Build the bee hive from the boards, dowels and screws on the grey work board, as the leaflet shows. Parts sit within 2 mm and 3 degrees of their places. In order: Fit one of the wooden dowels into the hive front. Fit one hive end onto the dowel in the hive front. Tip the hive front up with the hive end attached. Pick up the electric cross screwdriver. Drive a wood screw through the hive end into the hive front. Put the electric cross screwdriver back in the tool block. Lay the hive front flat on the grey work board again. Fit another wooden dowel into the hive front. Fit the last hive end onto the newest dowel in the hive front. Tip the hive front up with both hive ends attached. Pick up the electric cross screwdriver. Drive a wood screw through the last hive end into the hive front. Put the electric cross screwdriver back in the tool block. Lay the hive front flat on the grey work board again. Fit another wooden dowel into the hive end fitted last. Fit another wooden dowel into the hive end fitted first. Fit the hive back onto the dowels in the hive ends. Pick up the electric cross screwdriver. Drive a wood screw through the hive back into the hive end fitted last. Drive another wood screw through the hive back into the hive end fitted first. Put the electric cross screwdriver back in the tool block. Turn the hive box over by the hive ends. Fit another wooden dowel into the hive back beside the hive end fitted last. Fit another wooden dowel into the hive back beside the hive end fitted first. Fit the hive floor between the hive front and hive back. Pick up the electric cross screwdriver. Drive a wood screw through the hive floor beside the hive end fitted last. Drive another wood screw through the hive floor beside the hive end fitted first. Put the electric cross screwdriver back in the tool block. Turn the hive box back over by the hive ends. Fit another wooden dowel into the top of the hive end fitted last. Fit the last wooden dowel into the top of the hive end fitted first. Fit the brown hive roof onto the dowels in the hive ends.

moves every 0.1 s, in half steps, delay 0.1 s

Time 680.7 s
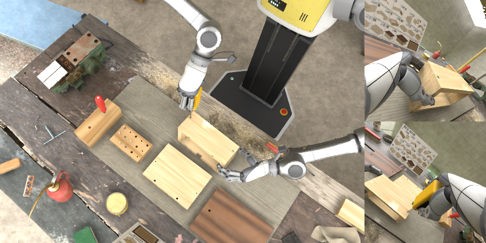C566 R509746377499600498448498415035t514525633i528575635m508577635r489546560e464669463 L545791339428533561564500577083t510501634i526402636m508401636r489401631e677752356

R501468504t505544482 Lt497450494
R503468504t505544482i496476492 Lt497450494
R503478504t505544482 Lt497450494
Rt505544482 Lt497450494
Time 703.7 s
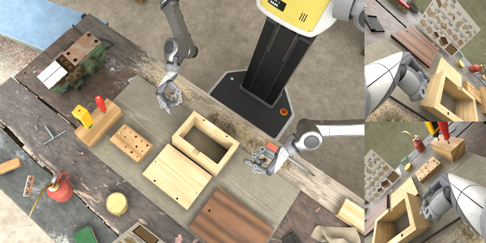C566 R495790390546542422413540470043t514521632i520591639m504569626r489543572e486756524 L563790337414543527509461591000t522452587i519448634m506453581r489457572e694749363

Rt495469501i506521496m503539509
Rt498489498m502517500
Ri502503499m502506499
R498496500500498502500t500501500i500499500m501498500 L502498500498500498500
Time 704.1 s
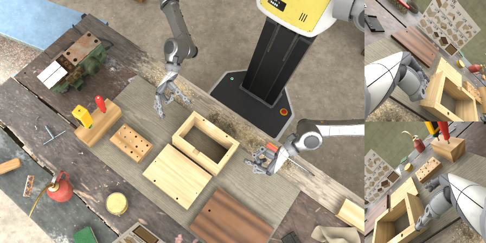C566 R495790390546542422413540470104t509491633i526612635m506611635r489543572e486756524 L563790337414543527509461591000t522452587i519448634m506453581r489457572e694749363

R485480490508492511500t501504500i500495500m500492500 L510494499485510494500e504476481
R467466480515484520500t501507500i500492500m500489500 L518488498472520486500
R456474471522478527500t501509500i500491500m500489500 L521486493465524482500
R449490466525474533500t502510500i500490500m500489500 L522488495465524482500
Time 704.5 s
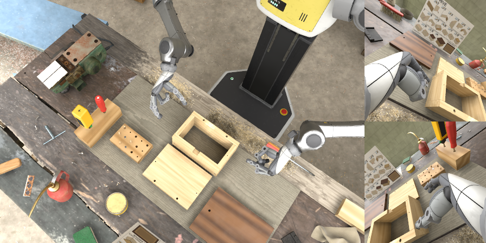C566 R489786386548556432412531464088t510498634i526603635m507601635r489543572e475744517 L566789336421555528517476596000t522452587i519448634m506453581r489457572e696741358

R445496467525474535500t502511500i500490500m500489500 L522486497465524482500
R445498469525474535500t502511500i500489500m500489500e450420428 L522486497463524483500
R449498468525474535500t502511500i500489500m500489500e460426425 L522486499463524483500
R449498466527474535500t502511500i500489500m500489500 L522486499465524482500
